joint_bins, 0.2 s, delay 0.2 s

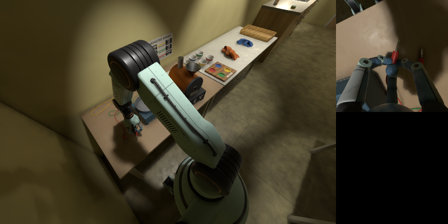R joints -7 42 103 5 41 -37, 417 77 61, -24 5 -97, 75 64 -15, 14, tips 0 -8 139, 3 16 145, 18 -10 95. Torso joints 281. Base. Camera 25 160 772, 42 -40 -82, -68 -73 0

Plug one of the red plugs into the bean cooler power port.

140 116 151 115 106 173 0 128 128 128 128 128 128 128 128 128 128 128 128 128
